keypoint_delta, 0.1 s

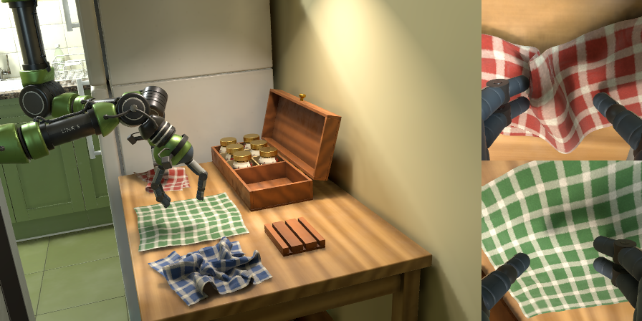R -169 444 1047, 8 100 0, -100 8 -3, 63, tips 0 -41 145, 12 39 147, -12 39 147. L -278 493 1370, 0 100 -1, -23 1 97, 63, tips 0 40 145, 12 -40 147, -12 -39 146. Base. Camera 522, -2 33 94, 100 7 0

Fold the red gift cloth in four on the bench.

R500500500504500500495500500t500500500i500500500 L500508499497500505504500497t500501500i500499500m500499500
